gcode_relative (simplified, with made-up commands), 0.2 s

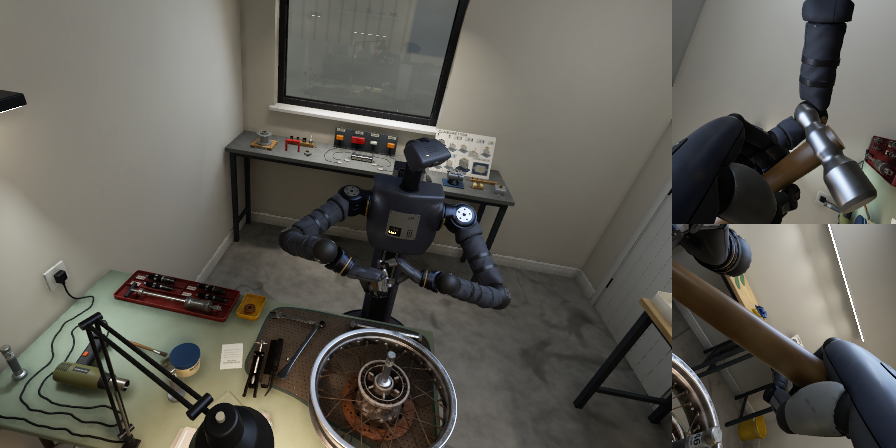R 619 -71 397, 42 47 -78, -20 88 42, 0, tips 35 64 102, 20 40 65, 5 39 65, -10 37 59, -23 37 55. L 429 -72 334, 23 -83 -51, 51 55 -66, 5, tips 16 -37 121, 22 -60 124, 5 -54 123, -12 -60 120, -28 -69 110. Base. Camera 1421 -164 1157, -84 -7 -54, -15 98 11

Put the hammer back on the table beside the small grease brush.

T1 M100 (little) -1.0 0.1 0.0
T2 G91 G1 X0.2 Y0.0 Z0.3 A0.0 B0.0 C0.0 S37.6
T2 M100 (thumb) -1.1 12.5 1.2
T2 M100 (index) -0.8 -5.8 0.4
T2 M100 (middle) 0.1 -10.6 1.2
T2 M100 (ring) 0.0 -8.5 0.9
T2 M100 (little) -0.4 -2.3 -0.1
